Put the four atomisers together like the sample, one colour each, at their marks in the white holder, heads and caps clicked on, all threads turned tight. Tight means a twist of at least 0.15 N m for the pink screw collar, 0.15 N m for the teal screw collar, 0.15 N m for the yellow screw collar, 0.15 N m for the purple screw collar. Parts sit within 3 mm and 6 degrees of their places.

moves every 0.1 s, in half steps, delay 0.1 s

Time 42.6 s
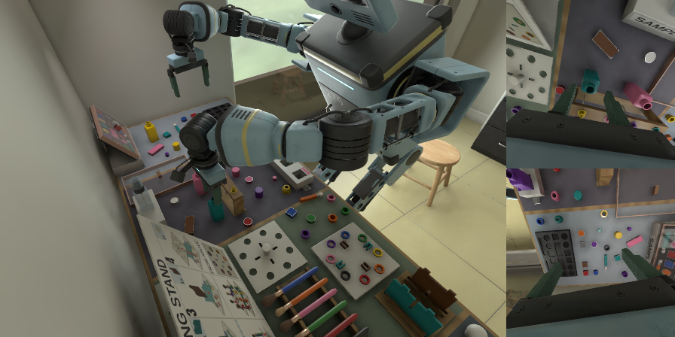C543 R441611472500600500424500435110e474572539 L466642374500600500443500582052e540578353

L502546501
L500542500
L500532500
L500520500
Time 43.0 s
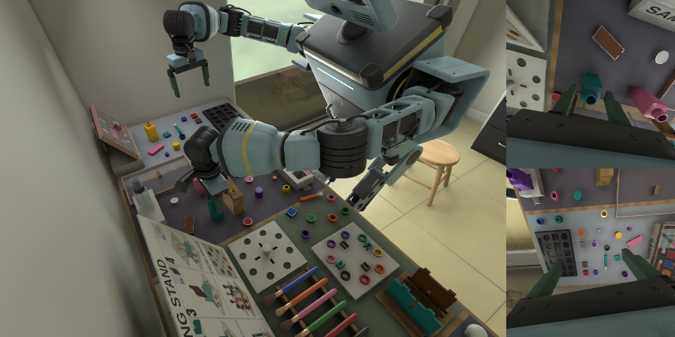C543 R441611472500600500424500435110e474572539 L467651374500600500444500583052e540582353

hold
hold
L500500500500500500479
hold
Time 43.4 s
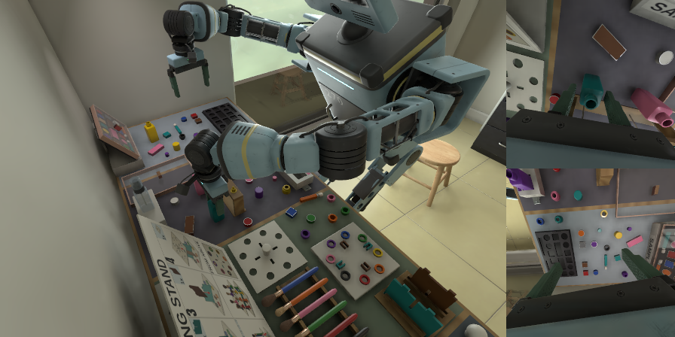C543 R441611472500600500424500435110e474572539 L467652374500600500444500583052e539584353

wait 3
L500500500500500500494
hold
hold
L500480500
L500454500
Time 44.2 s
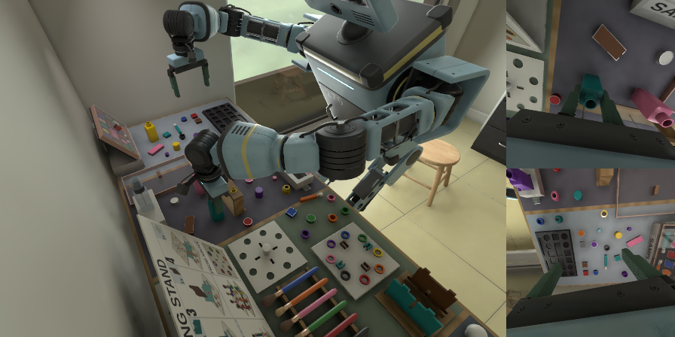C543 R441611472500600500424500435110e474572539 L467652374500600500444500583035e539584353

L500420500
L500396500
L505384505
L513396514
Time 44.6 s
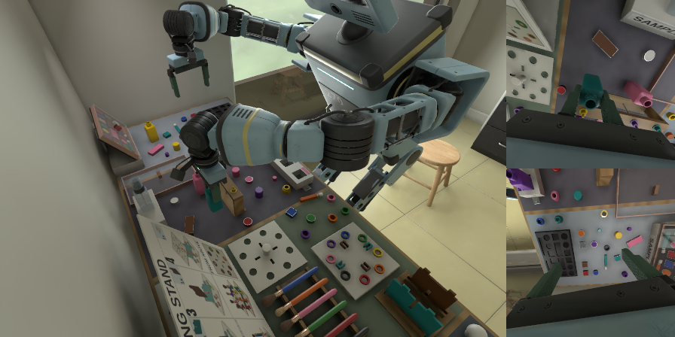C543 R441611472500600500424500435110e474572539 L467637374499600500444500583035e541576353

L537436534501502498500e521454489
L560474557
L576502572500502500500
L584514582
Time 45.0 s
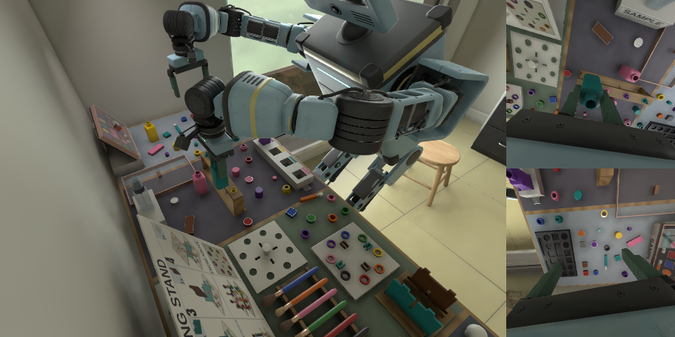C543 R441611472500600500424500435110e474573539 L474622381500600500445500583035e545566350

L587522585501502498500
L589522587501502498500e510488494
L589522585e506484500
L589522585502502501500e498490506
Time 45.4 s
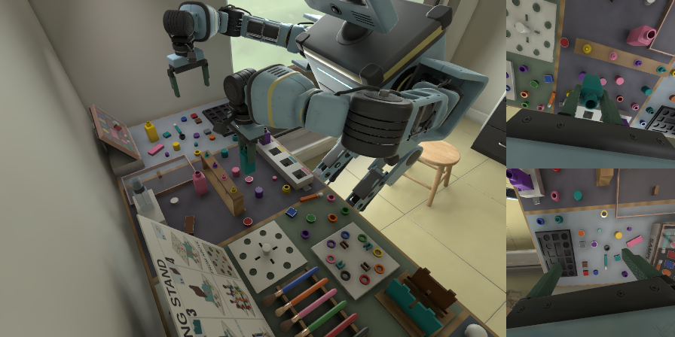C543 R441611472500600500424500435110e474573539 L493626399500600499446501584035e549564347

L587524585e490492514
L584526582502502499500
L579536576501504498500
L569544568
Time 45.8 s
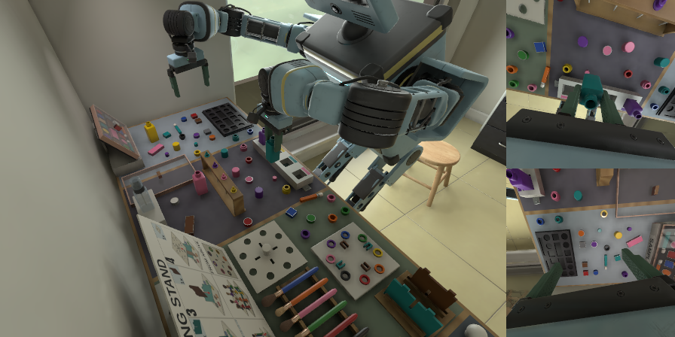C543 R441611472500600500424500435110e474572539 L515632419500600500447500585035e545562351

L545546543
L522542520e484516512
L507526506e493510504
Le500500500
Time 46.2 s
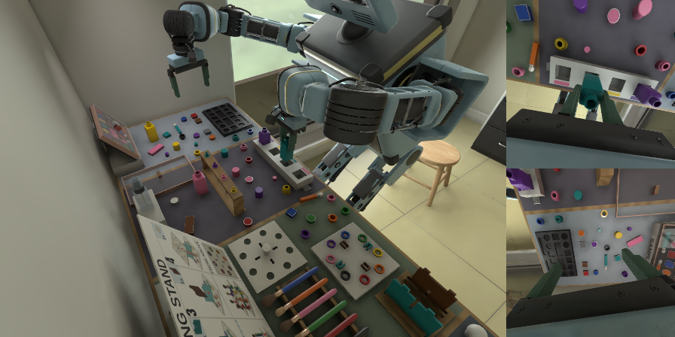C543 R441611472500600500424500435110e474572539 L523641426500600499448500585035e542565355

hold
hold
hold
hold
